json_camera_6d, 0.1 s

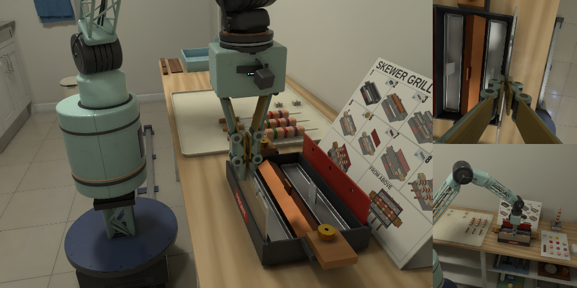R 58 46 701, 3 89 46, -98 11 -15, 3. Base. Camera 482, -3 -89 -45
{"arm": {"position": [0.058, 0.046, 0.701], "rotation": [0.184, 0.445, -0.876, -0.982, 0.112, -0.150], "gripper": 0.003}, "base": [0.000, 0.000, 0.000]}

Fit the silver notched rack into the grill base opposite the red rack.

{"arm": {"position": [0.058, 0.053, 0.707], "rotation": [0.184, 0.445, -0.876, -0.982, 0.112, -0.150], "gripper": 0.000}, "base": [0.000, 0.000, 0.000]}
